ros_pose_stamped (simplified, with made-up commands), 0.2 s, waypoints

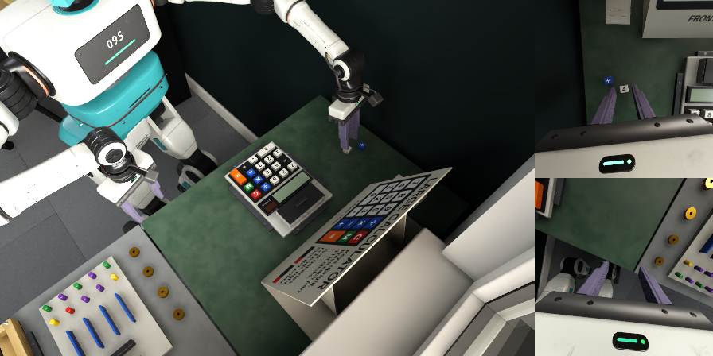R 320 -220 87, 0 0 -100, 0 -100 0, 70. L 672 263 53, 19 -4 -98, -15 -99 1, 38. Base. Camera 830 -403 905, -30 43 -85, 85 52 -3
right_pose: {position: {x: 0.3200, y: -0.2201, z: 0.0872}, orientation: {x: -1.000, y: 0.000, z: -0.002, w: 0.000}}
right_gripper: {position: 0.0700}
left_pose: {position: {x: 0.6724, y: 0.2632, z: 0.0526}, orientation: {x: 0.993, y: -0.072, z: 0.096, w: 0.011}}
left_gripper: {position: 0.0377}
base: {forward: 0.0000, left: 0.0000, turn_left: 0.000}

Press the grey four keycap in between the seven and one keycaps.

right_pose: {position: {x: 0.3201, y: -0.2202, z: 0.0869}, orientation: {x: -1.000, y: -0.001, z: -0.001, w: 0.000}}
left_pose: {position: {x: 0.6738, y: 0.2626, z: 0.0484}, orientation: {x: 0.992, y: -0.073, z: 0.099, w: 0.008}}
base: {forward: -0.0001, left: 0.0000, turn_left: 0.000}
